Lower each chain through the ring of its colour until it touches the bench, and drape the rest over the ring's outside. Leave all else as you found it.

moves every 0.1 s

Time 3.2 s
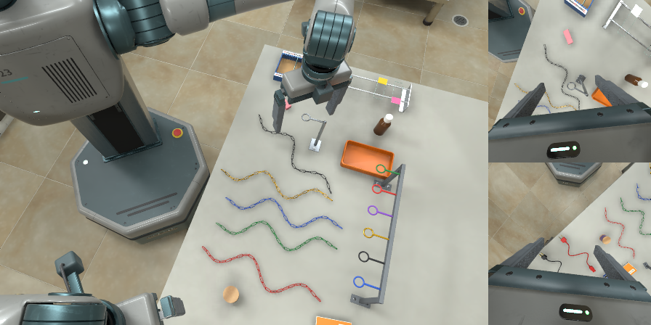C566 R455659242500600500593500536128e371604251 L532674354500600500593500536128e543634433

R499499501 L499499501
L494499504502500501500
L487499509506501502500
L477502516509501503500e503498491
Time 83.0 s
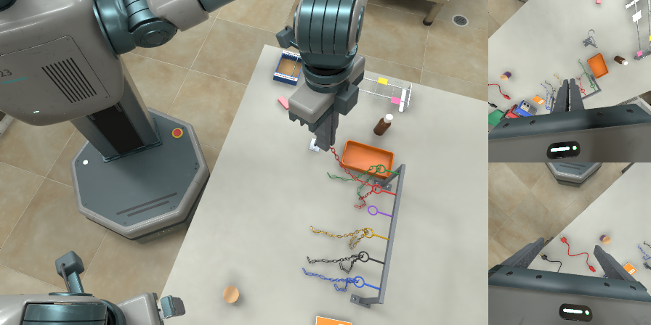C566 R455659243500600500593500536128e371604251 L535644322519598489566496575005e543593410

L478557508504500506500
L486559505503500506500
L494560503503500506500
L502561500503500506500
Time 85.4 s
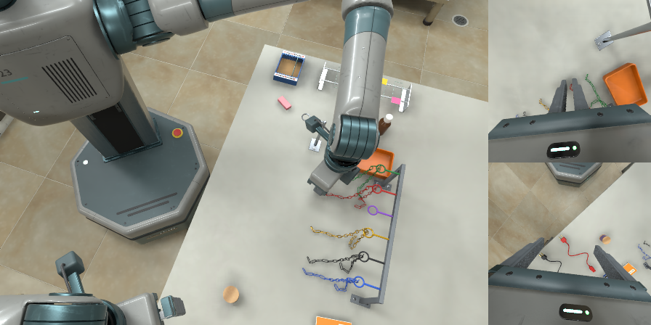C566 R455659243500600500593500536128e371604251 L545696319500600500566500575015e549607401

L496455502500500500540
L494447502500500500540e497489505
L492442503500500500540
L490440504501500500540
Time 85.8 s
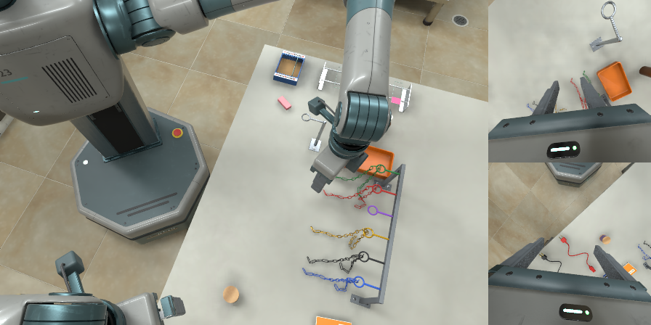C566 R455659243500600500593500536128e371604251 L544679319500600499566500575057e547603404

L488440505501500500540
L486440506501500500522
L485444506
L485451506e494482499
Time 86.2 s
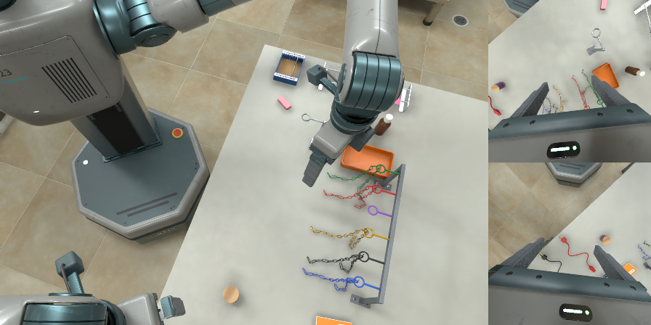C566 R455659243500600500593500536128e371604251 L540658320500600500566500575110e545596406

L487461505
L490471504
L493481503
hold
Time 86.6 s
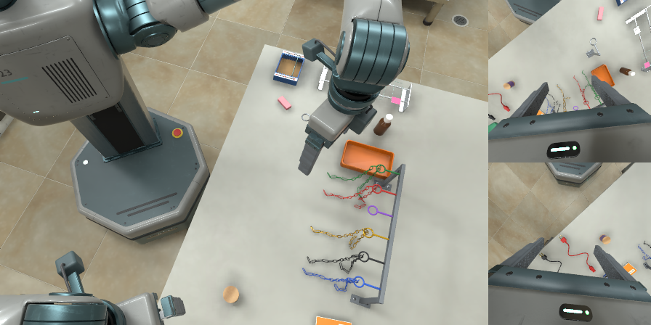C566 R455659243500600500593500536128e371604251 L536647322500600500566500575110e544591406

hold
hold
hold
hold
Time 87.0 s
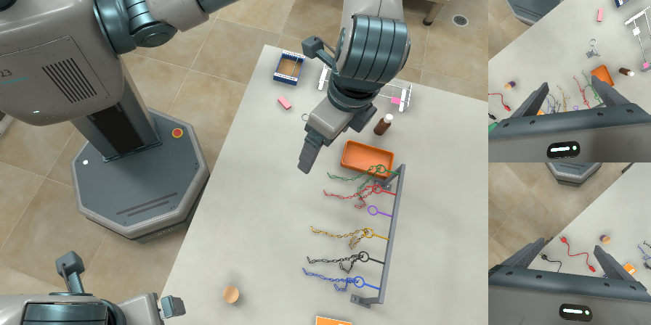C566 R455659243500600500593500536128e371604251 L536646322500600500566500575110e543591406

hold
hold
hold
hold
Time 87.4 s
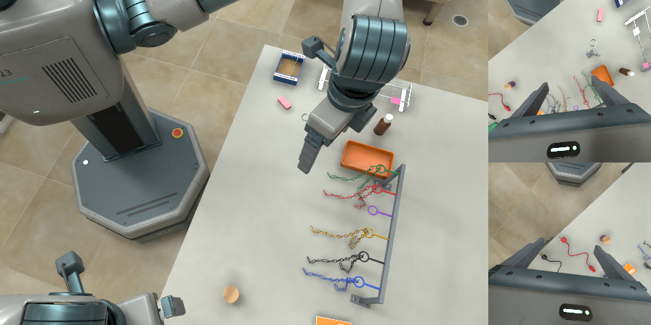C566 R455659243500600500593500536128e371604251 L536646322500600500566500575110e543591406

done
